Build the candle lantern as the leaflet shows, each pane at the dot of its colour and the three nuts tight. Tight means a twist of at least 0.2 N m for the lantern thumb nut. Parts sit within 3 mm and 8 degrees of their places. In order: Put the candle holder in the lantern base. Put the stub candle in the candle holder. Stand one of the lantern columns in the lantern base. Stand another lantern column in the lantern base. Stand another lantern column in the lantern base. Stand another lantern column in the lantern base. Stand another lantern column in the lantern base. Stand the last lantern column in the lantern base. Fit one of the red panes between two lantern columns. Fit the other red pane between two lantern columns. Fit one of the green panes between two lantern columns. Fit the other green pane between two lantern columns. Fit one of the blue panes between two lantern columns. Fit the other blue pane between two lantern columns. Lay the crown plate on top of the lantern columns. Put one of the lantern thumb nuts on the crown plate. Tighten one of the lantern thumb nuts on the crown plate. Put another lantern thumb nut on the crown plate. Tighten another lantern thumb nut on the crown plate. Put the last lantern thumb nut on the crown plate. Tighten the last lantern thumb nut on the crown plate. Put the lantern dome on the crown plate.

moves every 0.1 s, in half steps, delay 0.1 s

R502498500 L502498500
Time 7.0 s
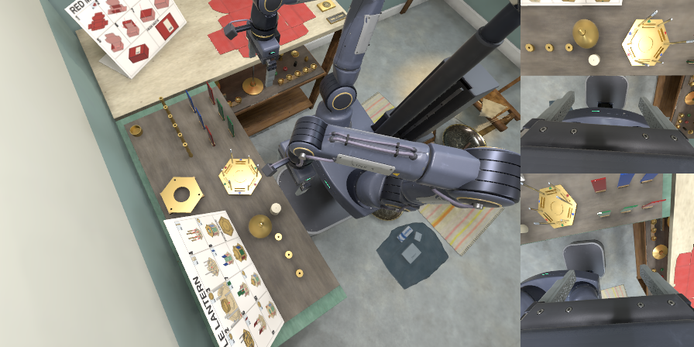C570 R508646387500600500458500591110e578594420 L530666309500600500458500591110e604593284

B500496503
B500487510
B500474520
B500462529
L501500504 B500451538
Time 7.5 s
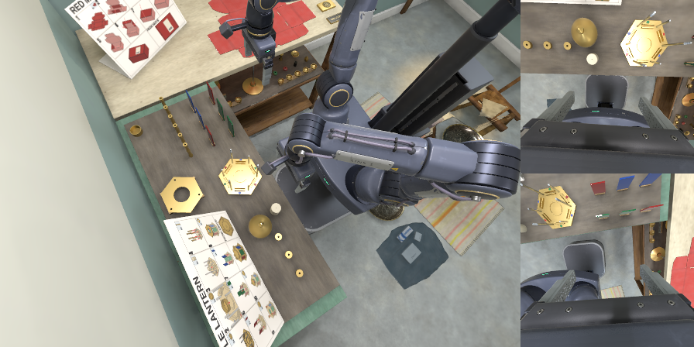C570 R504645388500600500454500589110e574594423 L529665311500600500454500589110e603593289

R501500504 B501443544
B501437548
B502434551
B502433552
B502435550
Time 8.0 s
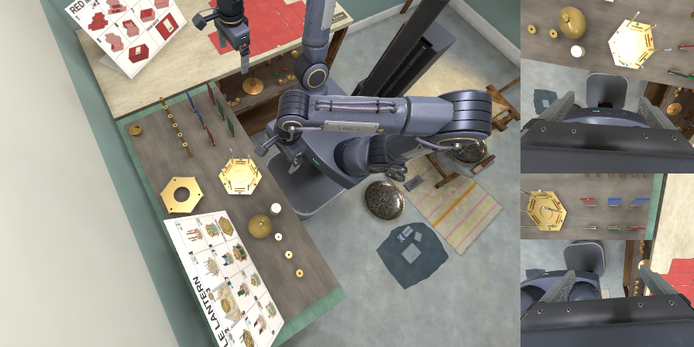C570 R485645397500600500440500580110e550594442 L523666326500600500440500580110e600593314

B501443544
B501451538
B500461530
B500473520
R506498499 B500486511
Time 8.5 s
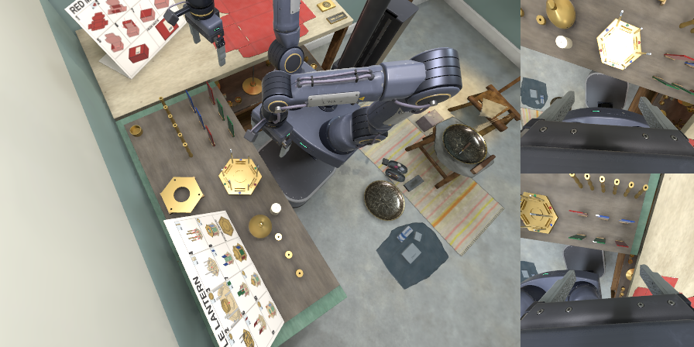C570 R467646402501600500430500571110e524594456 L515666337500600500430500571110e593593337

hold
hold
hold
L499498504
hold
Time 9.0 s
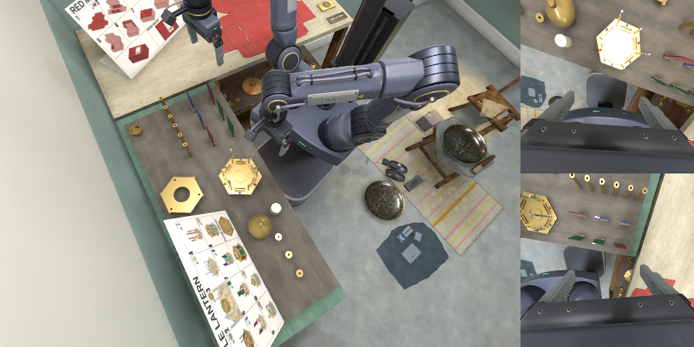C570 R466646402500600500429500570110e520594458 L515666337500600500429500570110e592593340

hold
hold
R487510494499502502460 L519496493
R467526488499504502460 L537492484
R444546480499506502460 L563488470
R427558473498506503500 L580486462
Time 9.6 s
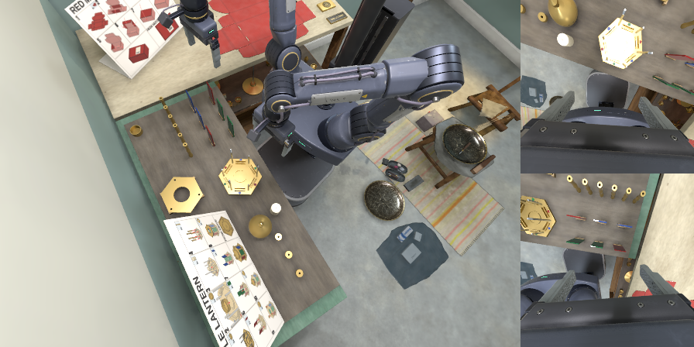C570 R462648401500600500430500571110e518594457 L518665336500600500429500570110e595593339

R417566469497508505471 L592484456
R411568467497508505500 L598482454
R411568467497508505500 L598482454
R411568467497508505500 L598484454
R411568467498508506500 L596484453
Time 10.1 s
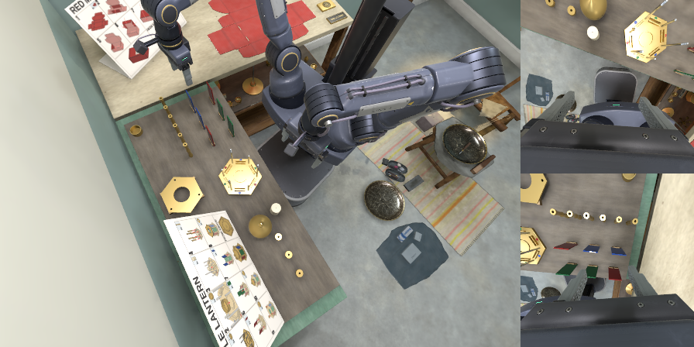C570 R441665393498600498435500576070e499597447 L540661325500600500429500570110e617593340

R410568466498508506500 L598482454
R411568467496508507500 L596482456
R413566468496508507500 L595482455
R410570466496510507500 L599482453
R410568466497508505500 L596484453
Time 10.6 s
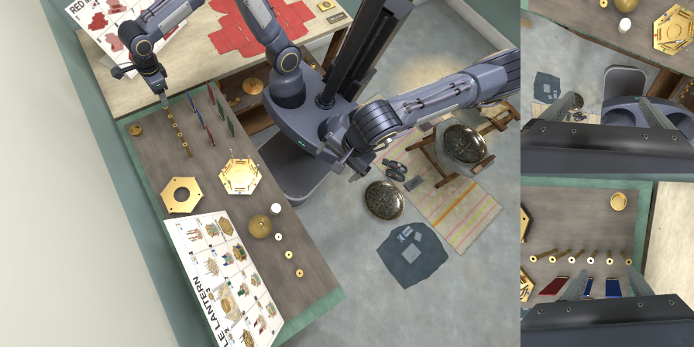C570 R418683384494600496440499580066e480607436 L565657313500600500429499570110e636598346

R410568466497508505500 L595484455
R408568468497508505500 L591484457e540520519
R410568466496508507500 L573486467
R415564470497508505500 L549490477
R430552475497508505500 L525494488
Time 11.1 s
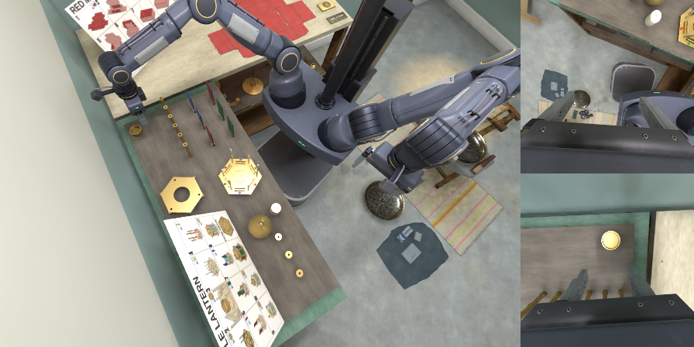C570 R395701375490599494446500584066e462625423 L588653302499600500429499570110e648603352

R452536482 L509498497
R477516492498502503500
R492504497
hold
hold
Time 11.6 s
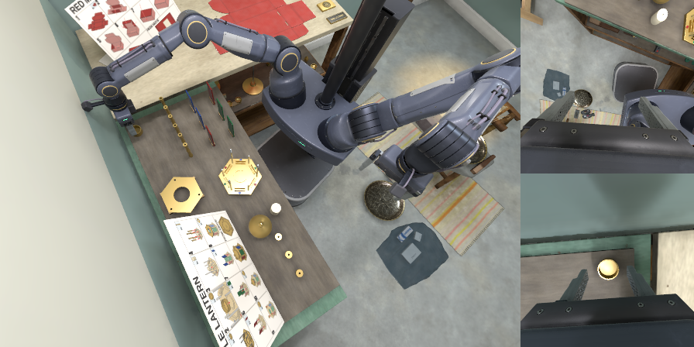C570 R384710371488599493450500586066e456637416 L591653300500600500429500570110e648604353

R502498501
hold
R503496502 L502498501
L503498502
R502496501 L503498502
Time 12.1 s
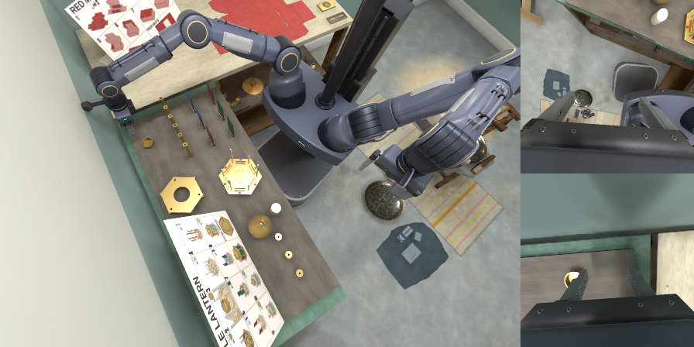C570 R384710371488599493449500586066e456637416 L591653300500600500429500570110e648604353

hold
hold
R502498501
R508498496501500498500
R520498484503500495500
R539500466506500492500
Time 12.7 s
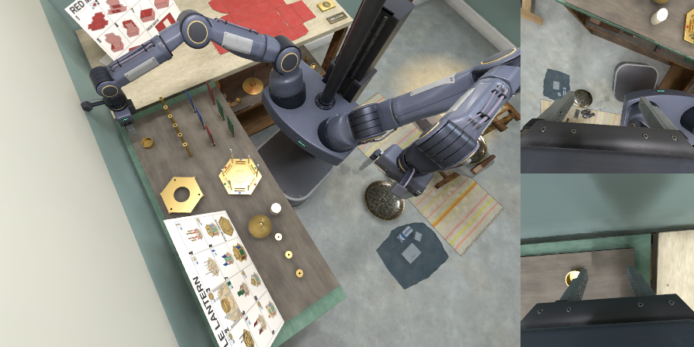C570 R385709370489599493450500586066e456637416 L591653300500600500429500570110e648604353

R559502448507500486500
R561502444507500486500
R548500457508500488500
R531498475504500493500
R514498490
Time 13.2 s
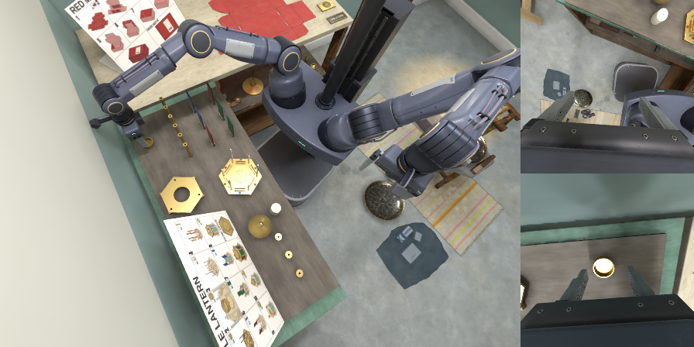C570 R397710359499600500449500586066e458638408 L591653300500600500429500570110e648604353

hold
hold
R502510501e492510502
R502522501
R501534503
R501540503500500500500
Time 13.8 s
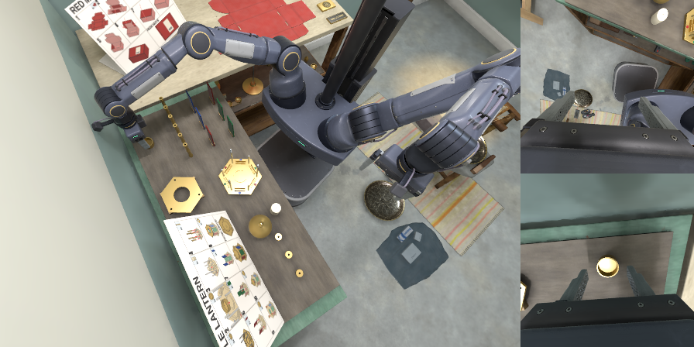C570 R398712358500600500450500586066e458639407 L591653300500600500429500570110e648604353

R502538501
R502528501500500500460
R502514501500500500460
R501506503500500500460
R501500503500500500460
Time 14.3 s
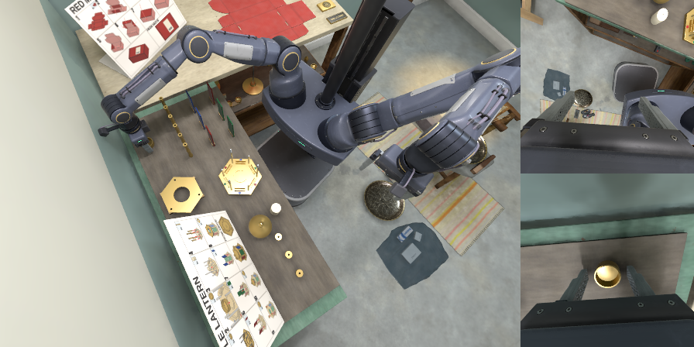C570 R398720358500600500450500586063e457642407 L591653300500600500429500570110e648604353

R502498501500500500460
R502498501500500500490
R502498501500500500490
R502498501500500500490
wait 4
R502480501
R508460498
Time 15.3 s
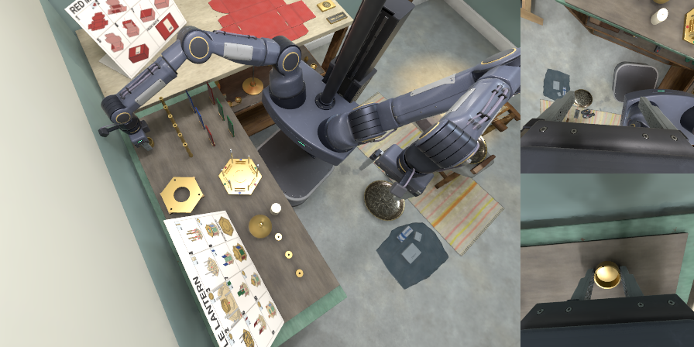C570 R398720358500600500450500586043e457643407 L591653300500600500429500570110e648604353

R528438490499496502500
R554430483500492500500
R574430475500488500500
R587438471501486498500
R591444467501486498500
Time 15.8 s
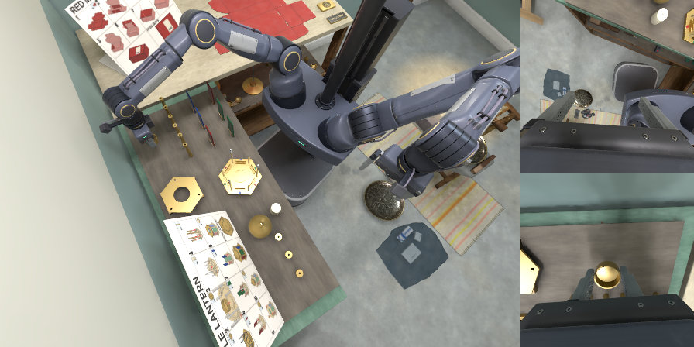C570 R409705354499600500444500583043e462631409 L591653300500600500429500570110e649604353

R594444467500486500500
R593448468498484499500
R593452468498484499500e531462508
R599470467501484498500
R600490466501484498500
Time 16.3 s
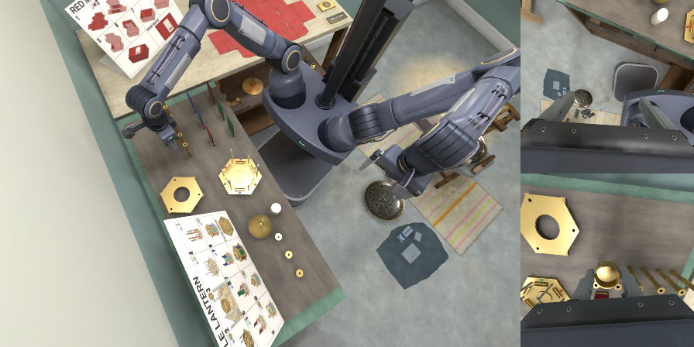C570 R433692346500600500434500575043e472617411 L591653300500600500429500570110e648604353

R604502463501484498500
R606506463500484500500
R603508465500484500500
R603512465498484499500
R601516467498484499500
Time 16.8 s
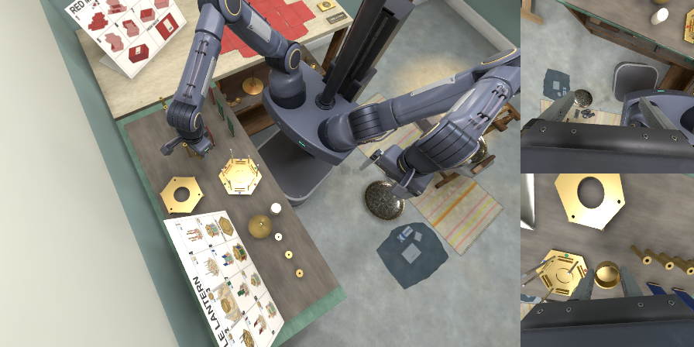C570 R460694336500600501423499564043e479611408 L591653300500600500429500570110e648604353

R603518465500484500500
R600522466500484500500e514504464
R593534468501484498500
R580556474499488497500
R559570479498490499500
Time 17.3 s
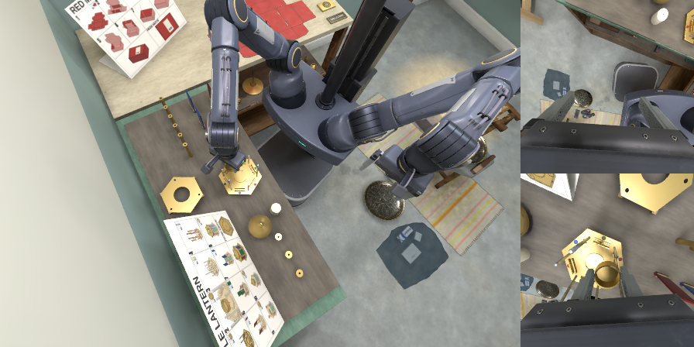C570 R485701327500600501415500553043e484611400 L591653300500600500429500570110e648603353

R535566490
R516550498
R503526502
R501508503500500500500
hold
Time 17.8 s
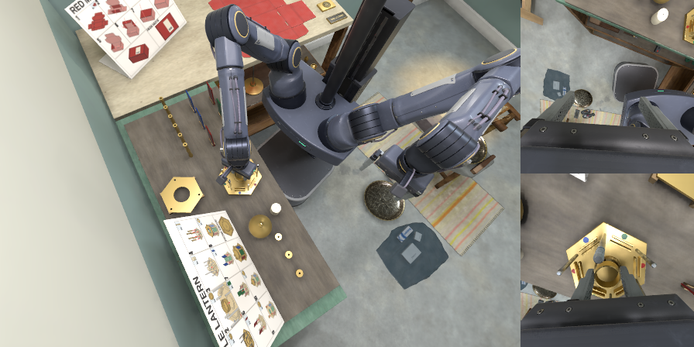C570 R492714325500600500413500550043e485615392 L591653300500600500429500570110e648603353

hold
R499500502
R499506502
R499510502
R501508503
R501506503
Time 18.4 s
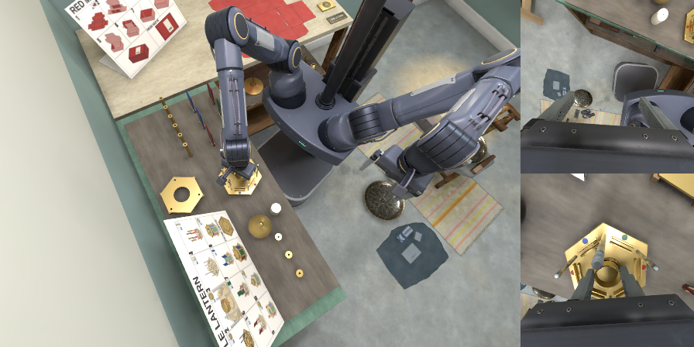C570 R492716325500600500413500550043e484616391 L591653300500600500429500570110e648603353

R501508503
R501510503
hold
hold
hold
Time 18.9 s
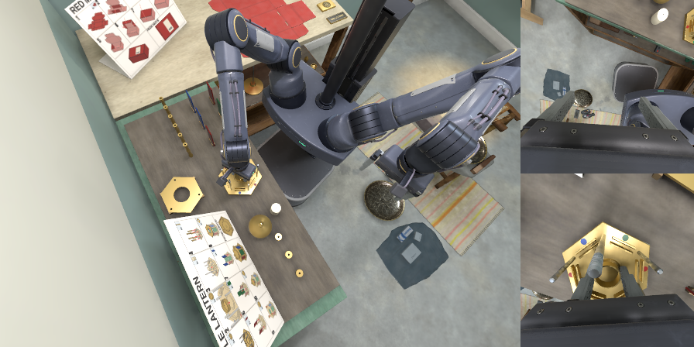C570 R492717325500600501413500550043e484617391 L591653300500600500429500570110e648603353

hold
hold
R499500502
hold
hold
R499500502500500500513
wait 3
R501492503
R503474502
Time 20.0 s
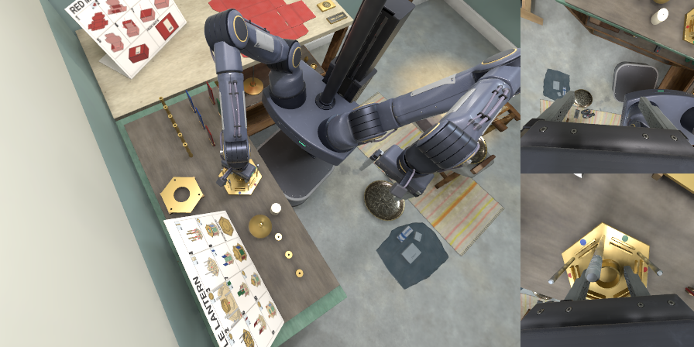C570 R491718325500600501413500550056e484617390 L591653300500600500429500570110e648603353

R511452498500498500500
R533436483500494500500
R555430467500490500500
R574440453500486500500
R585454441500484500500e535510454
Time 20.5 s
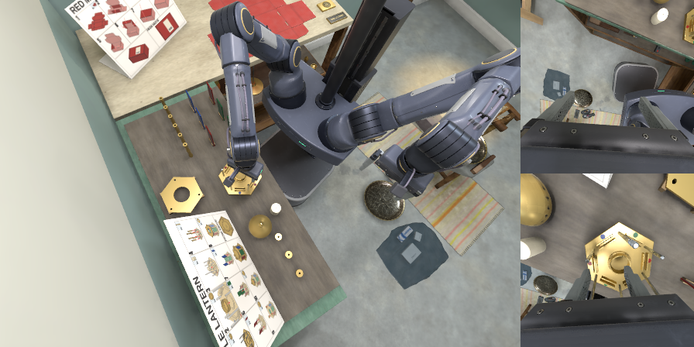C570 R499704320500600501411500545056e488613391 L591653300500600500429500570110e648603353

R587478431500482500500
R580498423499482502500
R574510417497480501500
R564512422498482499500
R545510439498488499500
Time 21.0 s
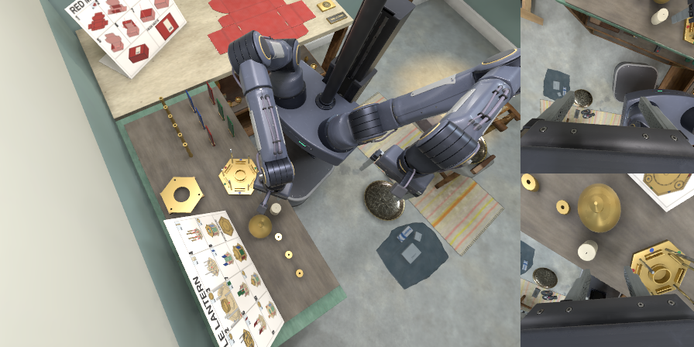C570 R520701301500600500405500530056e499620375 L591653300500600500429500570110e648604353

R529506459500492500500
R512502482
R502500497
R499498502497500501500
hold
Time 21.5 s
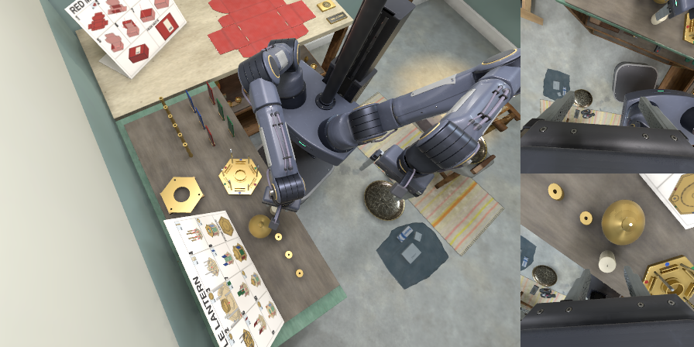C570 R526703293500600501403500525056e506627367 L591653300500600500429500570110e648604353

hold
R501520503
R501538503
R499548504
R499544502500500500460
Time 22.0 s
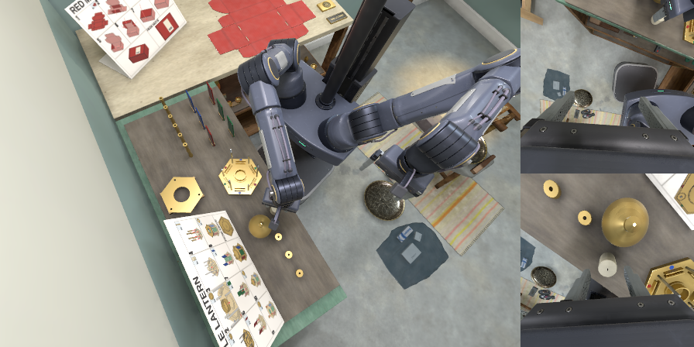C570 R526708293500600500403500525056e506628366 L591653300500600500429500570110e648604353

R501530503500500500460
R501512503498500499460
R499500502498500499460
R499498502500500500465
hold
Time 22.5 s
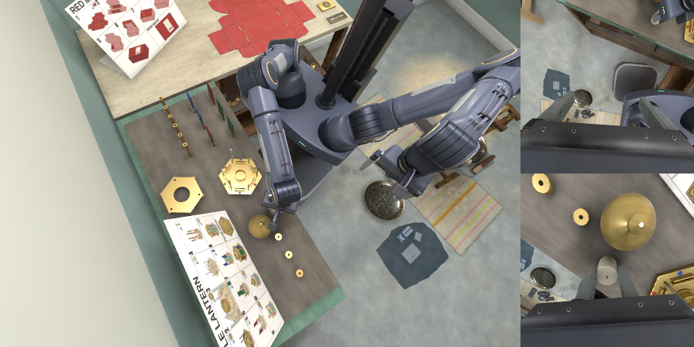C570 R526713293500600500403500525035e505630365 L591653300500600500429500570110e648604353

hold
hold
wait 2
R499480504
R494460508
R480438523e480470530
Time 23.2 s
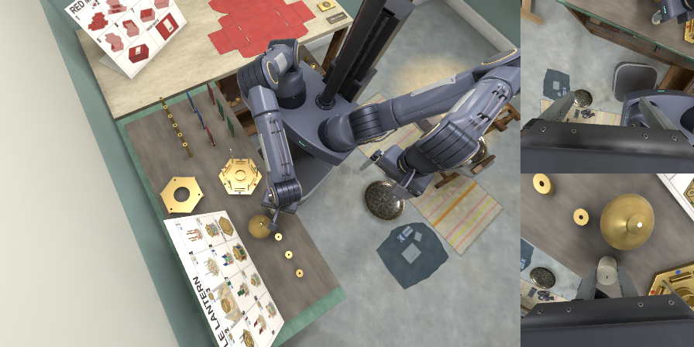C570 R525711293500600500403500525035e505630365 L591653300500600500429500570110e648604353

R463430541
R446432556
R438440564
R433448568501500498500
R432454570
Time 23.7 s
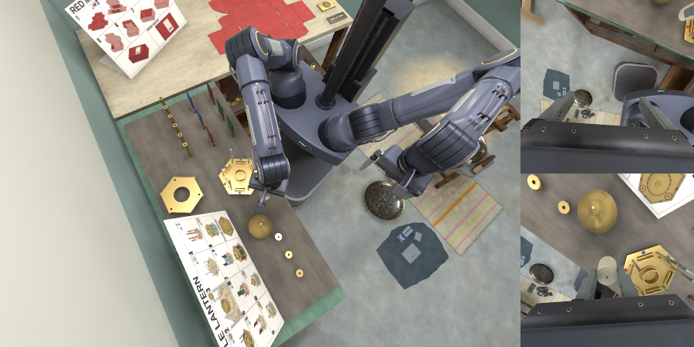C570 R513695305500600500403500525035e497619377 L591653300500600500429500570110e648604353

R430474573
R430496573
R433530568
R443554556
R463558538e472512517
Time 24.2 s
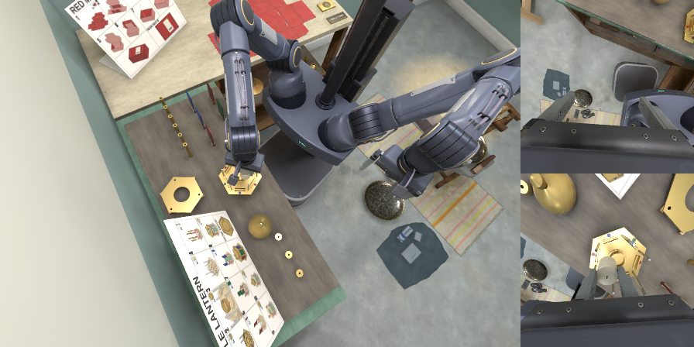C570 R496695322501600500403501525035e488611395 L591653300500600500429500570110e648604353

R481546521
R494524508
hold
hold
R501500503
R502504501
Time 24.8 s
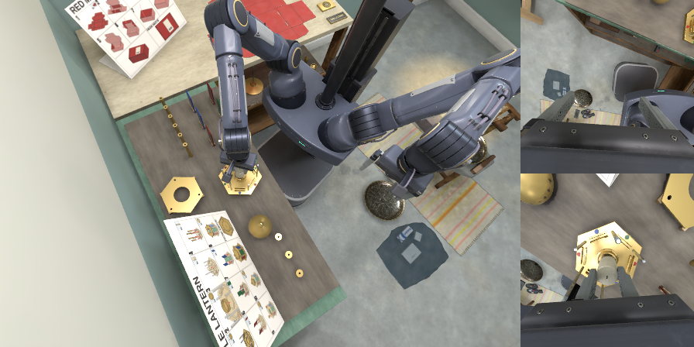C570 R492703326501600500403500525035e484613397 L591653300500600500429500570110e648604353

R502508501
R502508501
R501508503
R501508503
R501508503
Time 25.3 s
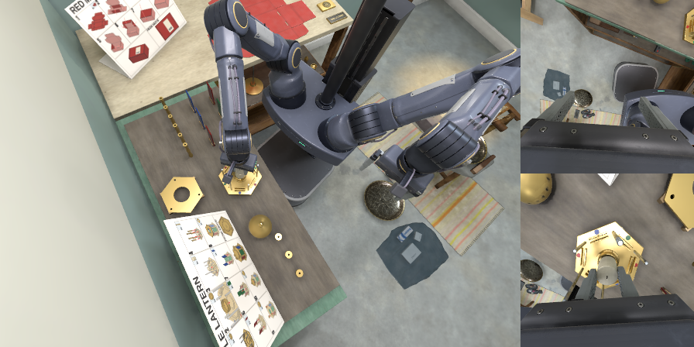C570 R492705326501600500403500525035e484614396 L591653300500600500429500570110e648604353

R501508503
R501510503
R501510503
R501508503
R499508502
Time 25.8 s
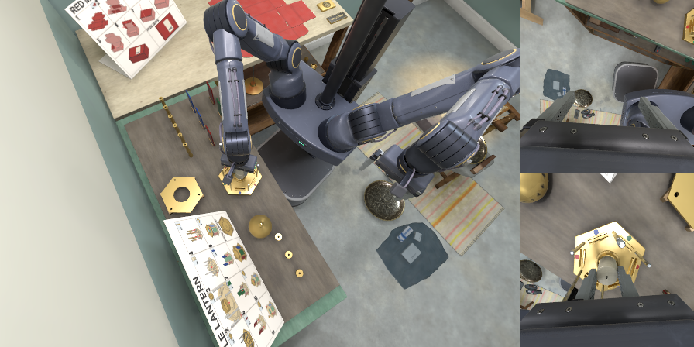C570 R492708326501600500403500525035e483614396 L591653300500600500429500570110e648604353

R500508500500500500513
R500506500
R502502501
R501500503
hold
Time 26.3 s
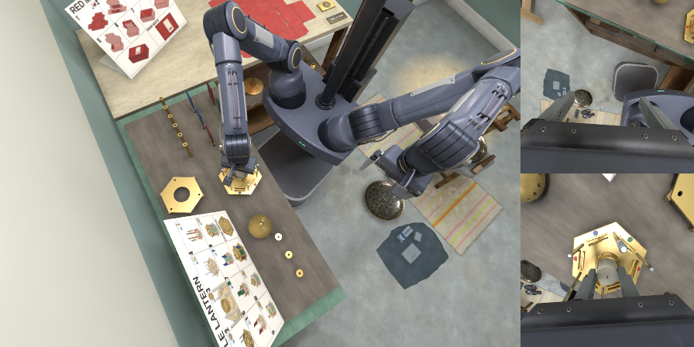C570 R492710325501600501403500525044e483615395 L591653300500600500429500570110e648604353

hold
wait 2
R501482503
R497462505498500499486
R475448512
R447448525
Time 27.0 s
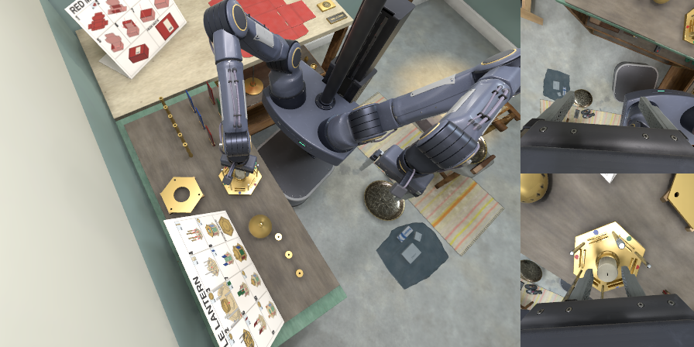C570 R492706326501600500403501525048e484614396 L591653300500600500429500570110e648604353

R423460536
R409472543
R404482547502500501500
R404484547
R405484545
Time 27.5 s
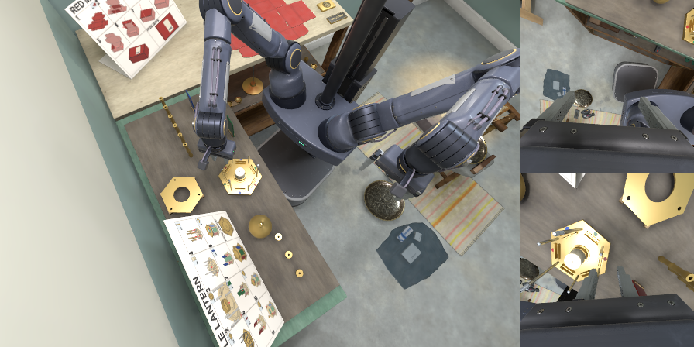C570 R473697334501600500403501525034e480611407 L591653300500600500429500570110e648604353

R404484544
R406484543499500502500e476510529
R409484543e477512528
R429488534
R454492522
